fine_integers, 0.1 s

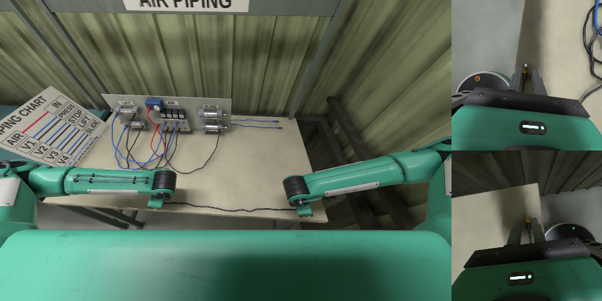R 316 -333 44, -3 -50 -86, -100 4 1, 24. L 347 306 44, 2 50 -87, 100 -6 -1, 24. Base. Head 0 53. Camera 129 0 691, 60 0 -80, 0 -100 0
31605,-33276,4390,18808,-19539,4986,2365,34744,30625,4352,-19918,-18725,-5212,2366,0,0,0,21,9258

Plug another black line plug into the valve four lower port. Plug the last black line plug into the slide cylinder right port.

31618,-33280,2219,18714,-19605,4947,2366,34655,30523,2180,-19823,-18832,-5178,2366,0,4,1,29,9260
